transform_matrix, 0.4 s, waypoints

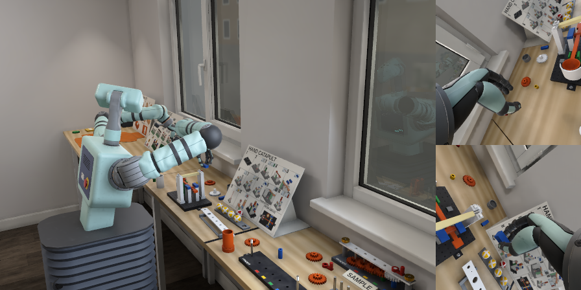R 485 2 211, -4 -17 -98, 97 23 -8, 11, tips 14 29 104, 20 53 104, 3 52 103. L 501 353 218, 0 0 -100, -86 50 0, 28, tips 13 -19 104, 17 -60 105, 4 -60 105. Base. Camera -273 -1656 816, 43 86 -27, 89 -46 -3
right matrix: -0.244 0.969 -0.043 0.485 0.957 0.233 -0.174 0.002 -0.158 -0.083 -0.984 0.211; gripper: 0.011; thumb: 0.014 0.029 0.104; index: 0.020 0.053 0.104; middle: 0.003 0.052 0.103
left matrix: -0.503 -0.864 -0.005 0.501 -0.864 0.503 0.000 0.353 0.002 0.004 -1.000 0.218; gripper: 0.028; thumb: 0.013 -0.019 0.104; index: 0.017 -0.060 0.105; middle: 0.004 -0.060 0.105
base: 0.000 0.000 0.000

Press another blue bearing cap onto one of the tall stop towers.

right matrix: -0.156 0.986 -0.064 0.498 0.976 0.144 -0.165 0.076 -0.153 -0.089 -0.984 0.197; gripper: 0.000; thumb: 0.014 0.044 0.098; index: 0.019 0.046 0.101; middle: 0.003 0.046 0.101
left matrix: -0.503 -0.864 -0.004 0.501 -0.864 0.503 0.000 0.353 0.002 0.003 -1.000 0.218; thumb: 0.014 -0.019 0.104; index: 0.018 -0.060 0.106
base: 0.000 -0.001 0.000
